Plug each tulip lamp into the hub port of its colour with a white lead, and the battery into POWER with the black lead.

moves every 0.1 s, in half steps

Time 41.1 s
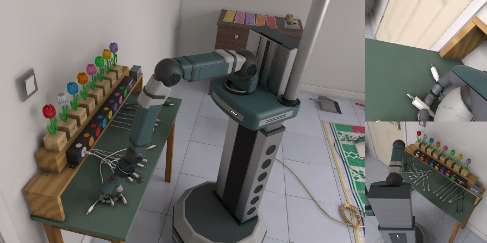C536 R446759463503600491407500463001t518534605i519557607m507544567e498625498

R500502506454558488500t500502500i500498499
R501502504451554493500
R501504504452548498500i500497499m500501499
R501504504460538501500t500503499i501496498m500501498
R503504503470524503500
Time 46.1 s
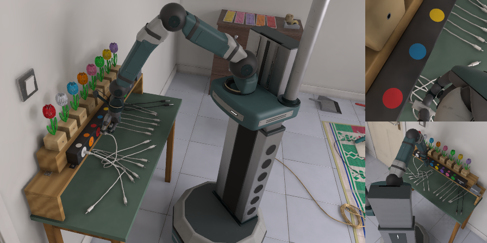C536 R432717520459573446526567570000t518535606i520556608m507545563e499587532

Rt503520488i503481486m500499501
Rt504527480i504475478m500500501
R493498501t505527480
R489498502t505528480i505474477m500501499
R483500505i506474477
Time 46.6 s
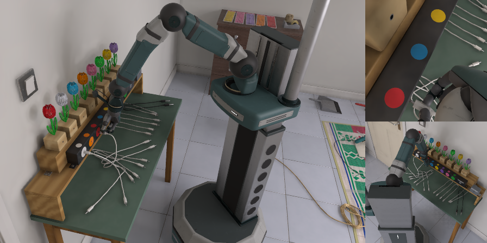C536 R431716520459573445526567570000t517536606i519556609m507545564e499588532

R478502506500502500500
R477500505
R473500506
hold
hold
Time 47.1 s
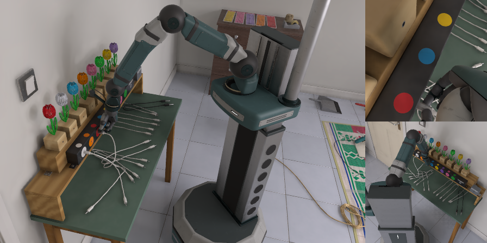C536 R428716521459573446527567570000t514537605i518556609m507545563e498589532

R484500503
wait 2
R491500502
R497500500
R501500499
R504500499
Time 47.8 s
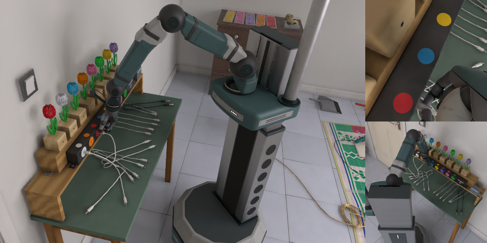C536 R428716521458573446527567569000t514537606i519556609m507545563e498589532

R503500497
hold
hold
Rt506525481i506474477
hold
R501500499t505522484i506476480m500500499
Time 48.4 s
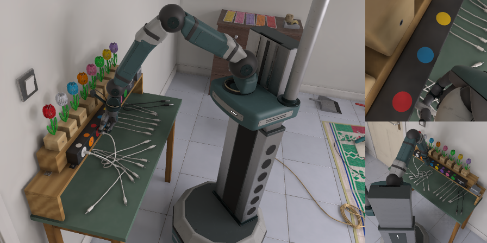C536 R428716521458573446527567569000t516537606i519556609m507545563e499589532

R503500497t504519488i504479484m500501498
Rt503515491i503483488
Rt504517490i504481486m500500499
Rt503519488i504479484m500499501
Rt504522485i505477481
Rt502512494i502487492
Rt501500500i500499500m500501499
Rt500498500i500502500
Rt499495501i499504500
Rt499489500i499511499m500499503
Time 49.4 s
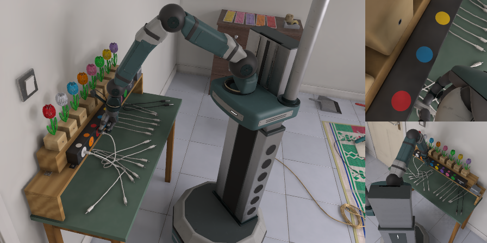C536 R429716520458573446527567569003t516535606i519559610m507546561e499588532

Rt500486499i498517497m500497507
Rt500490500i498513498m500500507
R500500503t501496501i499505499m500498508
Ri499499500m500500506
Ri500498500m500499505
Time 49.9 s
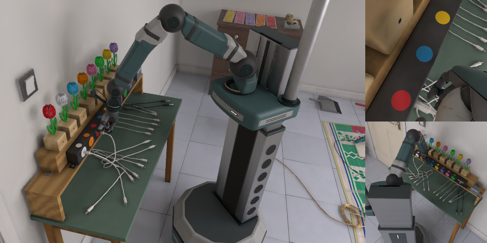C536 R429716520458573446527567569021t517522607i517573608m507543571e499588532

hold
hold
R504494499500498500500
R514484498500496500500
R534478493503482503500
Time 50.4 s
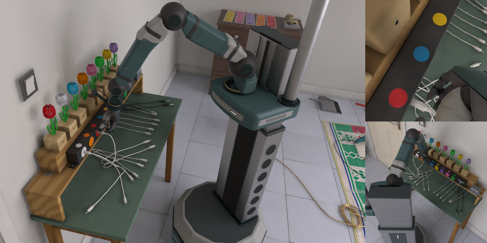C536 R431714520460573445524567570020t517522607i517572607m507543574e500587532

R563476489505462509500
R580486490509446513500
R584502491513436515500
R574514492518432516500
R558520496519432518500
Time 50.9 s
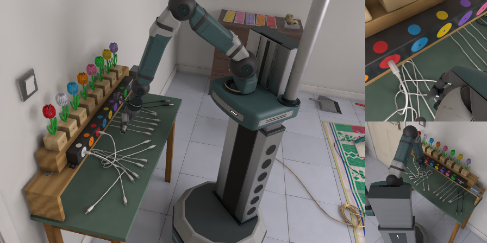C536 R452714518483576438473557577020t517522607i517572607m507543574e507577532

R547522498520434517500
R538524500523434517500
R532526503525436518500
R527526503527436518500
R522526504529436517500
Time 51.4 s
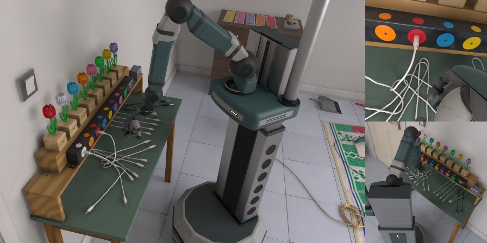C536 R462721519504588453423532555020t517522607i517572607m507543574e504580532

R520526504530436518500
R518526505532438520500
R517528504534438520500
R517530504536438519500
R514530503539440519500
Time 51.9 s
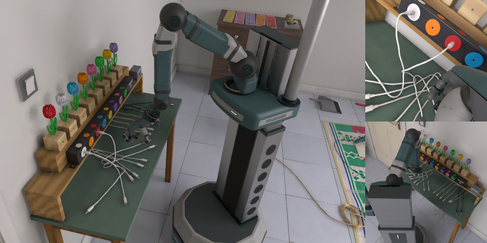C536 R467729522505599488400505506020t517522607i517572607m507543574e500587531

R514532503540440520500
R517538504540440520500
R517542504543442520500
R515546502544442522500
R513554502544446522500
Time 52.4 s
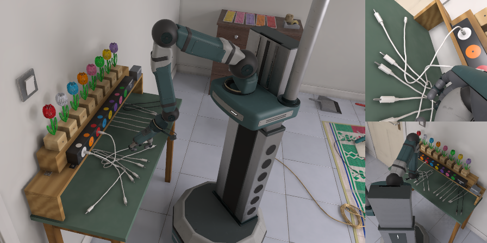C536 R470740524481595524413495451020t517522607i517572607m507543574e493601528

R511560501543450520500
R508556500535460517500
R506544500524474511500
R503528500513486505500
hold
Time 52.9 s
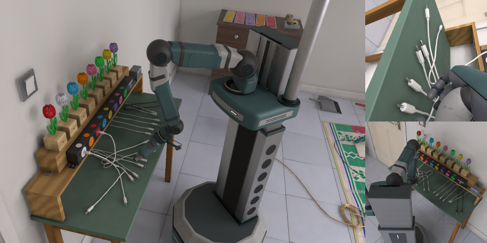C536 R471752525462584538430500429020t517522607i517572607m507543574e489619525

R501502499
hold
hold
R499504501493506495500t500504499i500495500
R500510503489514491500
R500514503489514491500i500495500
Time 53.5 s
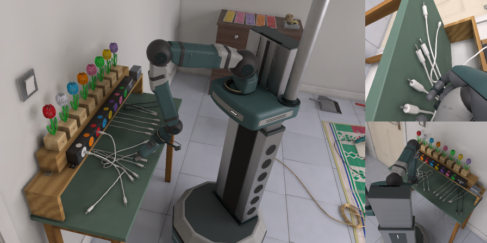C536 R471753525468588535425500434015t517526606i517568608m507543574e489619525

R500518503493510493500t500502500i500495500
R501522501i500495500
R500520500499502499500t501502500i501495500
R500512500t501503500i501495500
R500504500t501504500i501495500
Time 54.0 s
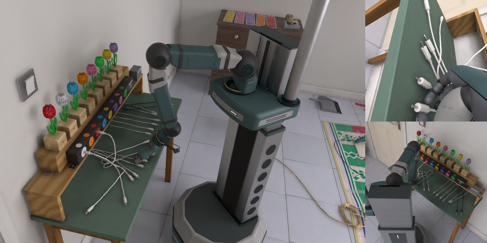C536 R471758526472590534423500436008t518529606i518561607m507543574e488622526

Rt500504500i500495500
Rt500504500i500495500
Rt500499500i499500500
Rt500501499i500499499m500500499
Ri500498498m500500497
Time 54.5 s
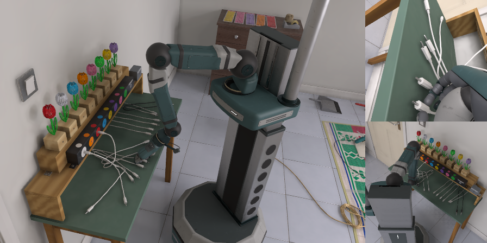C536 R471758526472590534423500436004t518531606i518558607m507543573e488622526

R500502500499502499500t500503499i500497499
R500500503492512494500m500500497
R500500508482524489500i500497499m500500497
R499502514471540483500t500502499i500496499m500500497
R502502517461554481500t500501500i500497500m500500497
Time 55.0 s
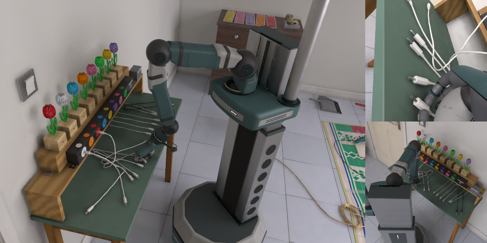C536 R472758527488596523410499456001t518534605i519556607m507544568e488620528

R503502519458562484500i500498500
R503502519457564488500
R503502516455566495500
R504502513456564499500m500500501
R502504509457560506500
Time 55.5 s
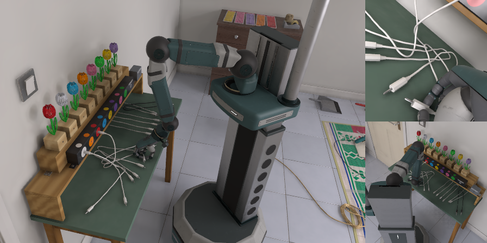C536 R473758529497599485401500516001t518534606i519556607m507543567e487620535

R503504506457558512500
R504504504455554516500
R506504503458548519500i501497499m500501499
R506504503465536518500
R504504502475524517500t501501499m500501498
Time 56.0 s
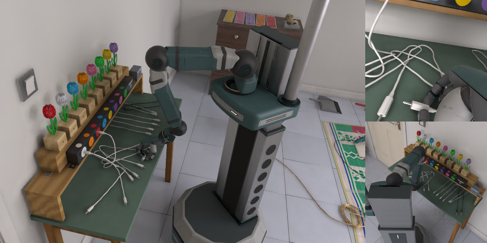C536 R473758529471585456417500556002t517534606i519557608m507544567e487630538

R501504501487512509500m500500498
hold
R500502500t500501500
hold
hold
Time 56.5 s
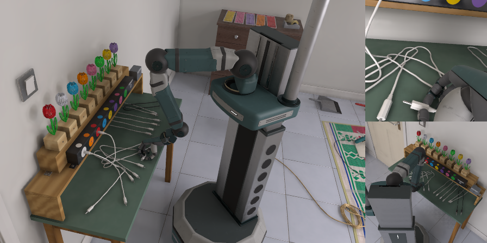C536 R473758529467583454419501559001t518534606i519556607m507544565e487633538

hold
R500490500499502499500t500502499i500496498
R500472500494504497500t501504498i501493497
R499448501486514488500i501493496m500501499
R499430501477524478500t500502499i500496498m500501498
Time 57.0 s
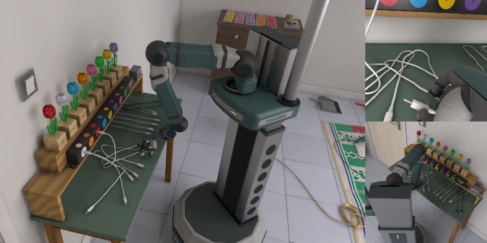C536 R473750529469581450425511565001t518534606i519556607m507545565e487625538

R500422500472530472500t500501499i500497498
R499422499470536467500t500502499
R493428501472538466500t500503498
R487432504475540466500i501495497
R480434505478542466500t500504498i501494497
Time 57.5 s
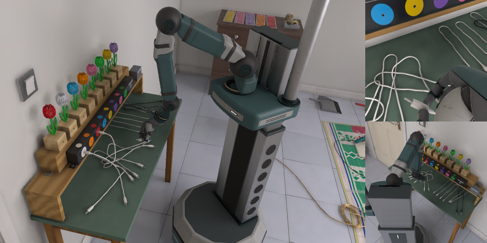C536 R471730529472575440460548578001t518534606i519556607m507545563e496593538

R476438506480542467500t500505497i501493496
R466444507483544467500t500506497
R453450510486546467500
R431462517489546467500t501508497i502491496
R413474520492546470500
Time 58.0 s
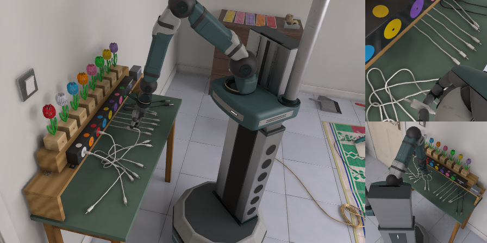C536 R458717532469576442512563577001t518534606i519555607m507545563e506577539

R408490521494538476500
R416502520497528481500
R438506515499518487500
R463504510500510494500
R483502505
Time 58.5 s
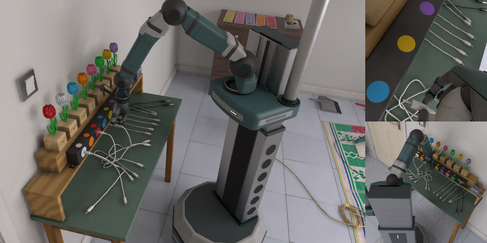C536 R440717536468579447535562570001t518534606i520555608m507545563e501585540

Rt501507497i500493496m500500499
Rt501504498i500495497
R501500499500500500500t501503499i500496498
Rm500500501
hold
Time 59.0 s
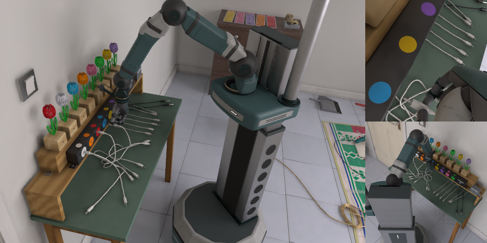C536 R440717536468579447535562570001t519534607i519555608m507545563e500585540

hold
hold
hold
hold
hold
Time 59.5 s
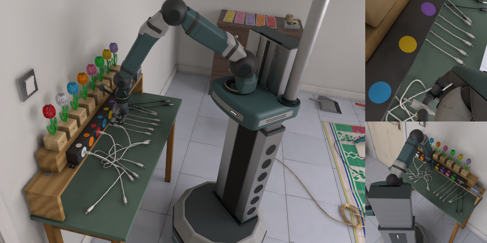C536 R440717536468578447535562570002t519534607i519555608m507545563e500585540

hold
hold
hold
R496500501500498500500
R491502502500496503500
R491502502500496503500
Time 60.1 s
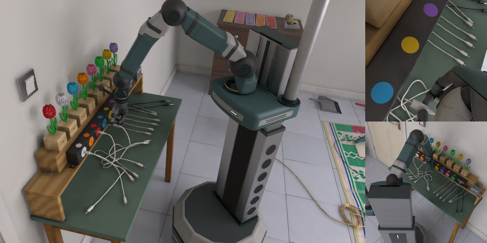C536 R439717536468578447533562571002t519534607i519555608m507545563e500586541

R491500502
R491500502
R490500504
R491500502
R493500501
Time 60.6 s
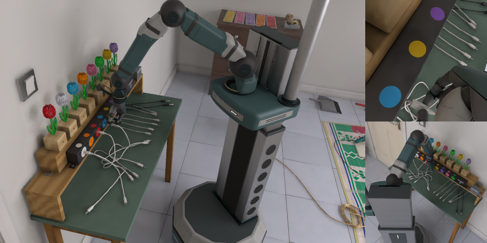C536 R437717537468578446533562571002t519534607i519555608m507545563e499587541

R494498500
R496498501
R493500501t500505498i500495497
R493500501t501505497i501494496
Rt501506497i501493496
